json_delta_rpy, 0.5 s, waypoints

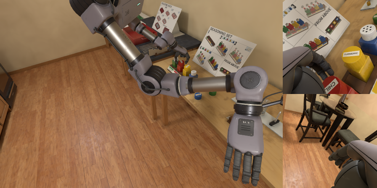R 576 -420 323, 13 -4 -99, -2 -100 3, 96, tips 15 -12 123, 26 105 124, 5 106 125, -16 106 122, -40 102 103. L 214 418 107, 0 -1 -100, -96 -30 1, 51, tips 15 -14 124, 23 -80 125, 5 -80 126, -11 -40 66, -27 -37 59. Base. Camera 447 -735 809, -36 67 -64, 92 37 -13

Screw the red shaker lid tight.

{"right": {"position": {"x": 0.0, "y": -0.5, "z": 0.3}, "rotation": {"roll": 0.0, "pitch": 0.1, "yaw": 0.0}}, "left": {"position": {"x": -0.8, "y": 1.2, "z": -0.5}, "rotation": {"roll": 0.3, "pitch": 0.0, "yaw": 67.6}, "thumb": {"thumb_x": 0.1, "thumb_y": -0.1, "thumb_z": 0.0}, "index": {"index_x": -0.3, "index_y": 0.1, "index_z": 0.0}, "middle": {"middle_x": 0.0, "middle_y": 0.3, "middle_z": 0.0}, "ring": {"ring_x": -0.1, "ring_y": 0.0, "ring_z": 0.1}, "little": {"little_x": -0.3, "little_y": -0.1, "little_z": -0.3}}}
